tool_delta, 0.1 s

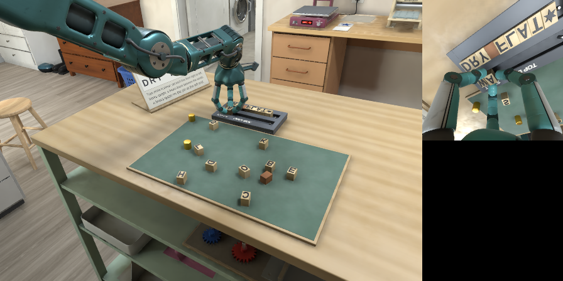R 34 452 867, 0 100 0, -6 0 -100, 22, tips 0 -22 152, 13 8 150, -18 11 152. Base. Camera 494, -3 55 83, 100 6 0

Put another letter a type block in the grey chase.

R497499503500500500485t500503499i500500500m503496498
